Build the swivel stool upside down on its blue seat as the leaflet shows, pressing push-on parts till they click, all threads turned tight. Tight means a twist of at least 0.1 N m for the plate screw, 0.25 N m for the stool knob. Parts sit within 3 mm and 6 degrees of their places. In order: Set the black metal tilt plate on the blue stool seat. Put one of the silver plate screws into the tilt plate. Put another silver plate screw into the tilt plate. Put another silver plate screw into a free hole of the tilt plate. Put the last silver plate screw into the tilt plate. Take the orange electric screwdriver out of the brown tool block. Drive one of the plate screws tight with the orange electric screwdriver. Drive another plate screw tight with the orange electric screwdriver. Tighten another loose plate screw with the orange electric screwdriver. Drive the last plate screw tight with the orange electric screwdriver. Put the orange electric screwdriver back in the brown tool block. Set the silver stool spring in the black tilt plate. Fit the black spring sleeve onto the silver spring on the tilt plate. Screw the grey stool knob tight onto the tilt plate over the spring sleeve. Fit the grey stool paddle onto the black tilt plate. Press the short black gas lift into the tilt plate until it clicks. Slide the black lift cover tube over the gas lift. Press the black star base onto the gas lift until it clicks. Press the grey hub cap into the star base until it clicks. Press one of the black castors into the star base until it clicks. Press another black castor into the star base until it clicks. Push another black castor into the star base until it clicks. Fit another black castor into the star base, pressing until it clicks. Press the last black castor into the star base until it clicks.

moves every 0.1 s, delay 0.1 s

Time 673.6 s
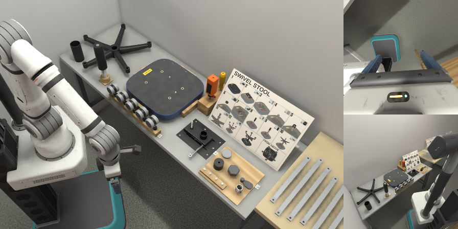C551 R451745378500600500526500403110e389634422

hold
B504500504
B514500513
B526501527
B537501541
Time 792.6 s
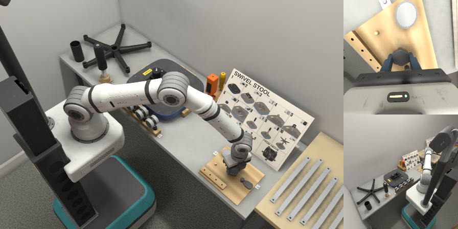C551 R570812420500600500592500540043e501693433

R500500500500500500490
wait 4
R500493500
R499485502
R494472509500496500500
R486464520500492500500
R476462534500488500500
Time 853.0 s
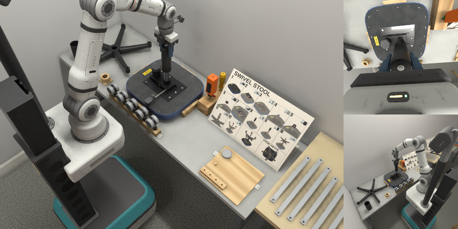C551 R493747542500600500571500430048e439642482

hold
hold
R500498500500500500500
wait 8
R500500500500500500518
hold
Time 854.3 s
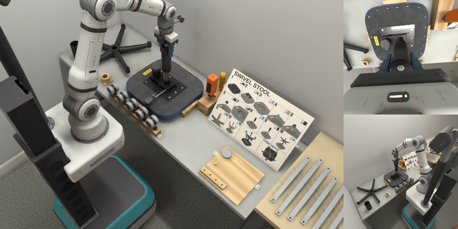C551 R493747542500600500571500430048e439642483

hold
hold
hold
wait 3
R500491500
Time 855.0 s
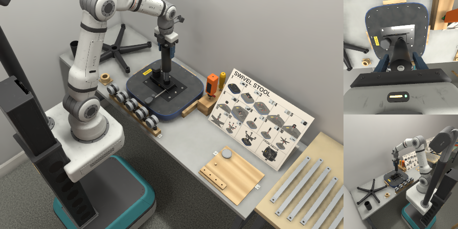C551 R493747542500600500571500430066e439642483

R499481500
R499468500
R498461501500499500500
R490462503498495501500
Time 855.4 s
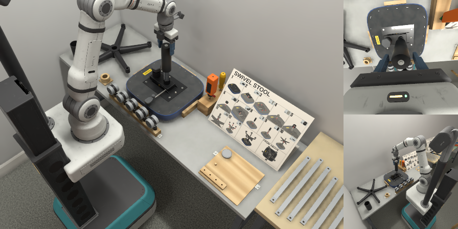C551 R493740542500600500571500430066e437641480

R478469506497489502520
R460483512495482504500
R446496515493476505500
R440507517491472505500
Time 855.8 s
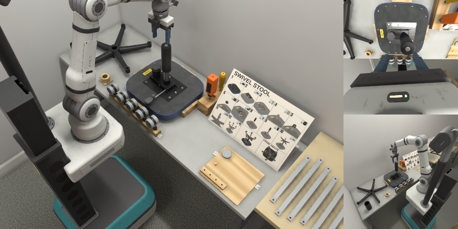C551 R484727544498600497580500440069e432639478

R440513517490469504500
R441517515489467504500
R443519515488465503500
R446520514488464501500
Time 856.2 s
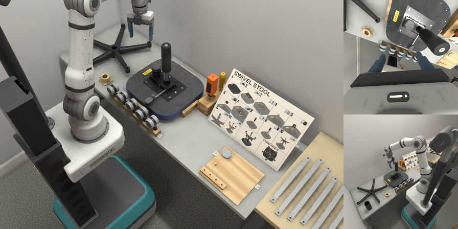C551 R458733552498598479599499485086e424641487

R449520514488463500500
R451520514488462498500
R453521514487462496500
R454522514488462494500
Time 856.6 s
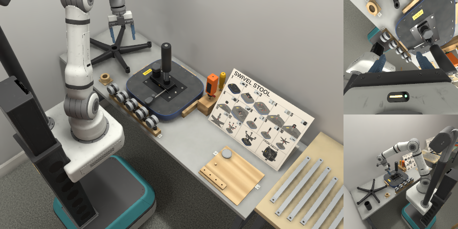C551 R439740557512593466595499531086e418644496

R455523515489462493500
R456523516491461492500
R456523517492461491500
R456523517493461489500
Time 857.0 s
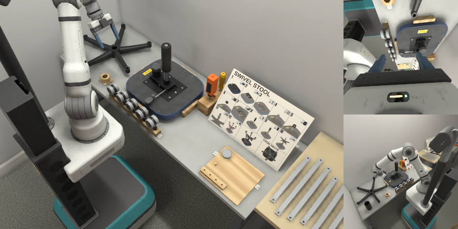C551 R419750564544584468560499580086e401651508

R456523518495462488500
R455524519497462488500
R454525521498462488500
R452525522500462488500
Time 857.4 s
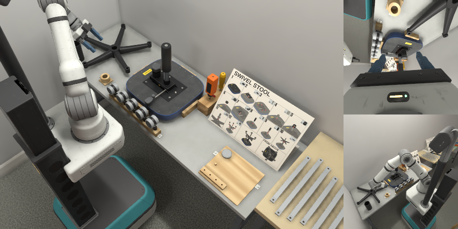C551 R403758571566574489517500598086e388656511

R450525522501462488500
R448525523503463489500
R447526524505465490500
R446528526506466491500
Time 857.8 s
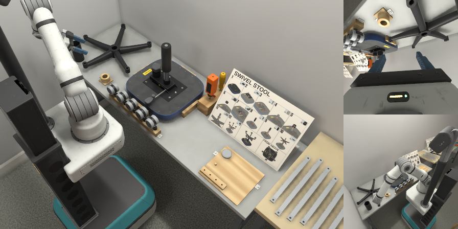C551 R383768580574561527465501594086e372664512

R446530528506468492500
R449531531507471493500
R456531533507475495500
R472526530505482497500
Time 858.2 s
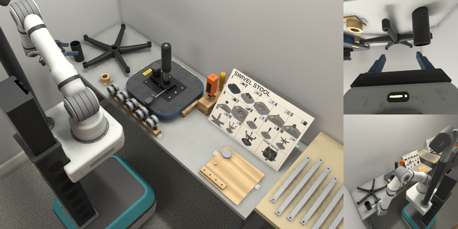C551 R361780591561548563428501570086e358676514

R488518525503488499500
R500511518502493500500
R504506512
R504502506501499500500
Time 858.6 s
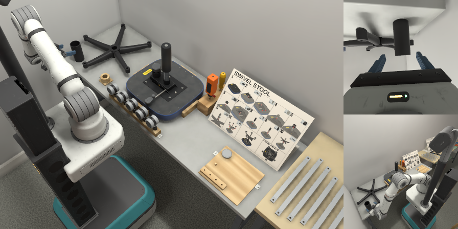C551 R353788601549543576416500554086e355685519

hold
R501500500
hold
hold
R504502509
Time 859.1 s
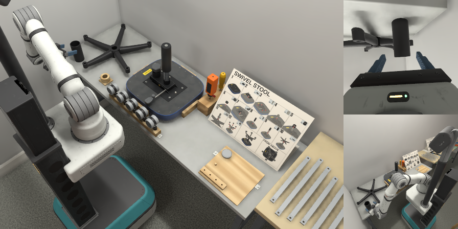C551 R354789603549542577416500554086e355686520

R508505519
R515511528
R518515530
R516514525
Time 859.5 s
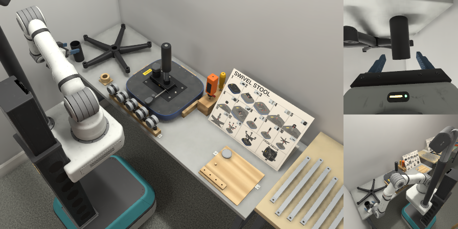C551 R357791609549542576416500554086e358689524

R511510518
R506505508
R502501503
hold
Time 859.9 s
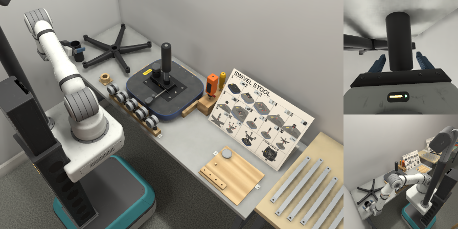C551 R362796617549542576416500554086e361694529

R500499500500500500460
R500500500500500500460
R500500500500500500460
R500500500500500500460
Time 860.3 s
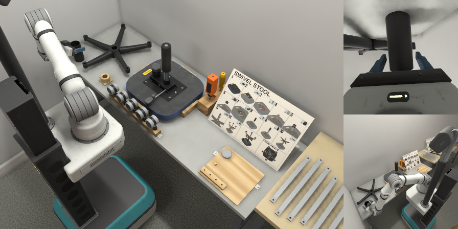C551 R362796617549542576416500554077e361694529

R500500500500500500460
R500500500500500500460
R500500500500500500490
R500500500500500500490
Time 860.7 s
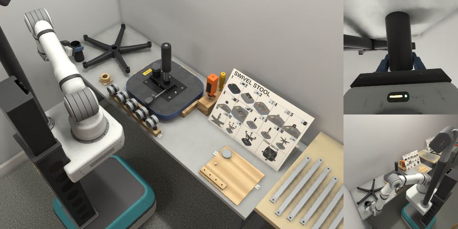C551 R362796617549542576416500554057e361694529

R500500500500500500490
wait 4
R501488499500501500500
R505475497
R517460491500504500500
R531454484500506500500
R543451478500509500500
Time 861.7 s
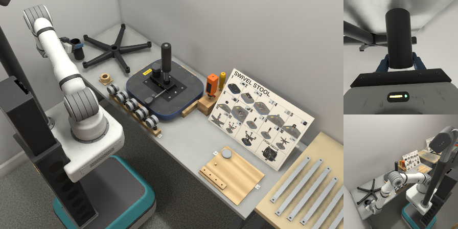C551 R365787616550542575417500555058e363687526

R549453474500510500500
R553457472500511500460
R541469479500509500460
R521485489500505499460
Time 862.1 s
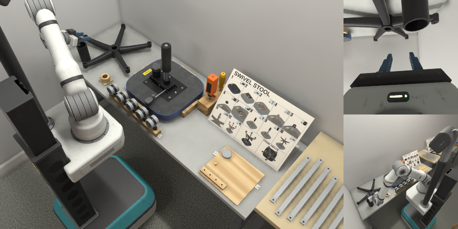C551 R384768606559542569424500565047e374668518

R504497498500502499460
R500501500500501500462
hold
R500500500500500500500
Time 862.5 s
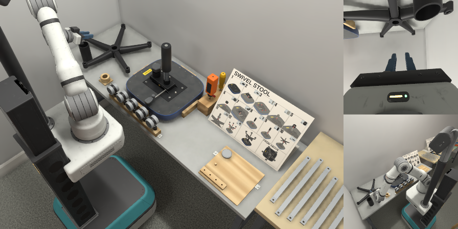C551 R389765603562542566427500568020e377665516

hold
R500499500500500500540
R497493498500500500540
R491487497500499500540
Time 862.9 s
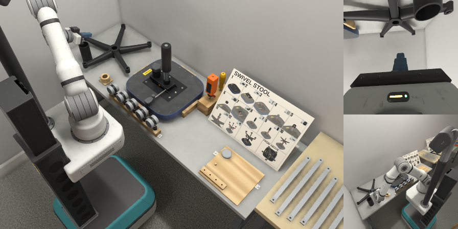C551 R389765603562542566427500569000e377665516

R478492493500498500540
R467504490500497500540
R460524489500496500540
R459540490500495500540
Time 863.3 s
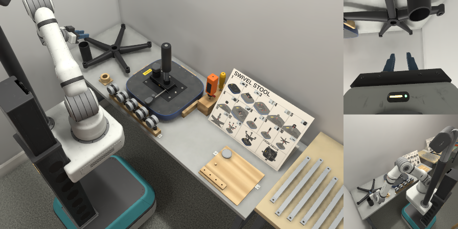C551 R381763601560542568426500567036e373664513

R465550494500494500540
R473551500500495500500
R486541506500496500500
R496529509
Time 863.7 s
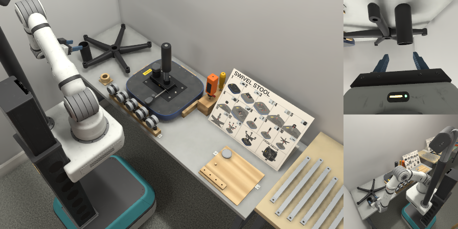C551 R366783599555542572421500561077e360680519

R502515509
R503507507
R502502504499499500500
hold
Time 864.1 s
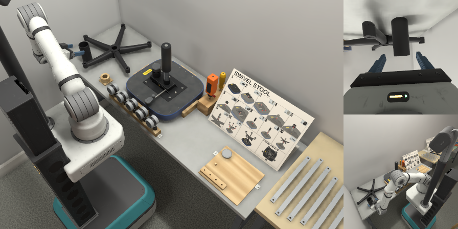C551 R366789602554542573420500560085e360684522

hold
hold
R500500500
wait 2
R504503507
R509506515501500500500
